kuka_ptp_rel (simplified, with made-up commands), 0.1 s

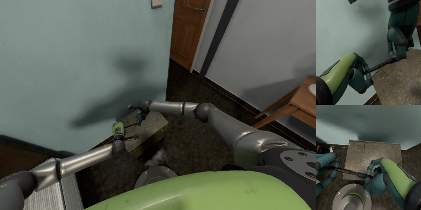R joints 50 16 -81 70 61 -56 60, 493 34 224, -52 33 -79, 85 8 -52, 0, tips 19 36 107, 23 56 108, 6 45 63, -10 43 56, -22 42 51. L joints 36 39 -91 102 -26 -69 109, 484 136 239, 39 -3 -92, -92 -12 -38, 0, tips 18 -35 105, 19 -54 107, 7 -44 71, -10 -40 64, -22 -39 57. Camera 121 -19 949, 57 -15 -81, -25 -97 0

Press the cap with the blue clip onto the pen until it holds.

R: GRIP(0.0)
L: SET_index({index_x -0.3, index_y 1.4, index_z -0.3})
L: SET_middle({middle_x 0.0, middle_y -0.1, middle_z -1.5})
L: SET_ring({ring_x 0.0, ring_y 0.0, ring_z -1.3})
